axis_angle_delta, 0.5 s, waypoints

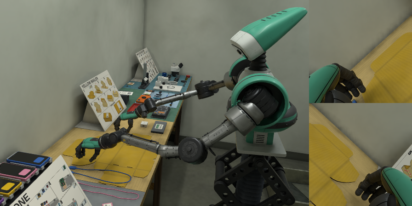R 661 -153 842, 25 4 -97, 95 18 26, 30, tips 15 24 124, 21 69 125, 4 69 125, -12 70 122, -27 72 109. L 720 165 847, 34 -5 -94, -92 17 -34, 30, tips 15 -24 124, 21 -69 125, 4 -70 125, -12 -70 122, -28 -72 109. Base. Camera 205 1251 1540, 18 -92 -33, -97 -22 6

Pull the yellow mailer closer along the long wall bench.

right position: 0.1 0.0 -2.0; rotation: -0.19 -0.88 -0.43 0.3; gripper: 3.1; thumb: 0.0 0.0 0.0; index: 0.0 0.0 0.0; middle: 0.0 -0.1 0.0; little: 0.0 0.0 0.0
left position: 0.3 -0.2 -2.7; rotation: 0.04 -0.97 0.23 0.4; gripper: 3.1; thumb: 0.0 0.1 0.0; index: 0.0 0.0 0.0; middle: 0.0 0.0 0.0; little: 0.0 -0.1 0.0
base: 0.0 0.0 0.0
